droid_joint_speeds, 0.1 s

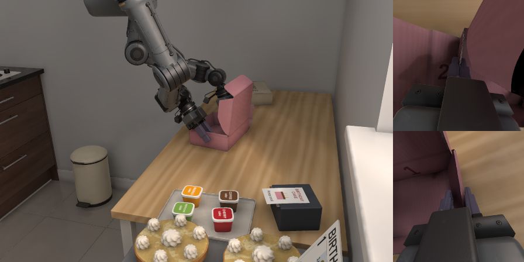R joints 25 -5 -119 66 48 -89 91, 273 52 42, 59 -26 -76, -42 -91 -1, 28. L joints -17 -3 13 92 -27 -52 -14, 381 242 34, 38 -18 -91, -42 -91 0, 5. Torso joints 695. Base. Camera 323 -1293 648, -7 92 -39, 100 6 -2

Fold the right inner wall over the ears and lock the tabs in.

[0.02, 0.05, -0.09, 0.06, 0.06, -0.02, 0.02, 0.71, 0.00, 0.00, 0.00, 0.00, 0.00, 0.00, 0.00, 1.00, 0.000, 0.000, 0.000, 0.00]
